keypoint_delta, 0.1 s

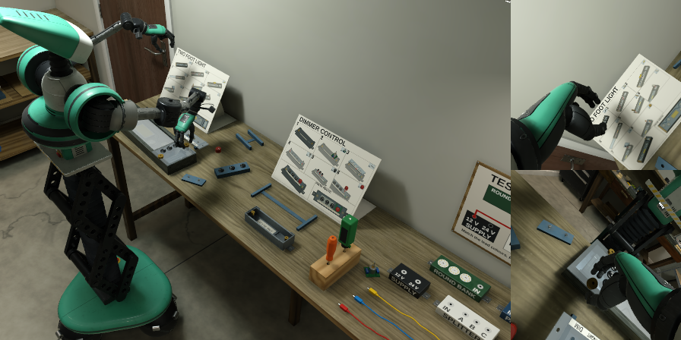R -290 1278 1796, 0 100 0, -61 0 -79, 38, tips 16 20 124, 24 73 125, 6 73 125, -10 40 66, -22 40 59. L -406 983 2158, 25 94 25, -88 32 -34, 40, tips 15 -19 124, 23 -74 125, 6 -74 126, -10 -40 66, -22 -39 60. Base. Camera 2232, 1 62 78, 100 -2 0

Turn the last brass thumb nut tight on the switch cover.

R500503499503501504497501497t500500500i500500500m500499500r500500500l500500500 L500500500503499502495502499t500500500i500500500m500500500r500500500l501500500 B500500500
